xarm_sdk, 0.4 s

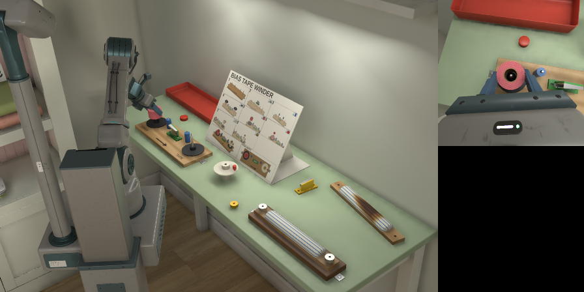R 715 -38 84, 44 -38 -82, -65 -76 1, 56. Base. Camera -1304 -386 1141, 85 4 -53, 0 -100 -6
arm.set_servo_cartesian([714.9, -38.3, 84.1, 179.4, -35.4, -39.8])
arm.set_gripper_position(430)
base.move(0.0, 0.0, 0.0)

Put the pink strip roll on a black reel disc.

arm.set_servo_cartesian([715.1, -39.0, 75.9, 179.4, -35.4, -39.9])
arm.set_gripper_position(360)
